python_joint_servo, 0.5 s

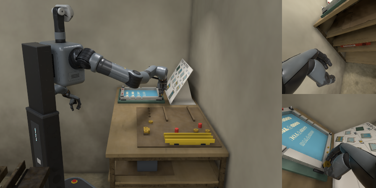R joints 40 55 -40 82 72 -52 -9, 681 -284 950, 1 1 -100, 84 54 1, 18, tips 17 30 123, 25 66 124, 6 62 125, -14 43 56. L joints 21 85 -101 125 -37 -50 124, 290 262 788, 1 0 -100, -100 0 -1, 30, tips 17 -24 124, 26 -70 125, 6 -70 125, -13 -41 66. Torso joints 735. Base. Camera -865 -1546 1597, 69 65 -31, 69 -72 1
right.servo_j([0.699, 0.953, -0.696, 1.429, 1.261, -0.899, -0.154])
right.gripper.move(0.018)
right.move_thumb(0.017, 0.030, 0.123)
right.move_index(0.025, 0.066, 0.124)
right.move_middle(0.006, 0.062, 0.125)
right.move_ring(-0.014, 0.043, 0.056)
left.servo_j([0.366, 1.484, -1.755, 2.178, -0.651, -0.870, 2.166])
left.gripper.move(0.030)
left.move_thumb(0.017, -0.024, 0.124)
left.move_index(0.026, -0.070, 0.125)
left.move_middle(0.006, -0.070, 0.125)
left.move_ring(-0.013, -0.041, 0.066)
torso.move(0.735)
base.move(0.000, 0.000, 0.000)

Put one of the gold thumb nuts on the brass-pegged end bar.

right.servo_j([0.697, 0.949, -0.699, 1.430, 1.254, -0.900, -0.149])
right.gripper.move(0.003)
right.move_thumb(0.018, 0.042, 0.120)
right.move_index(0.024, 0.058, 0.122)
right.move_middle(0.006, 0.057, 0.123)
left.servo_j([0.367, 1.483, -1.755, 2.179, -0.649, -0.870, 2.165])
left.move_middle(0.006, -0.070, 0.124)
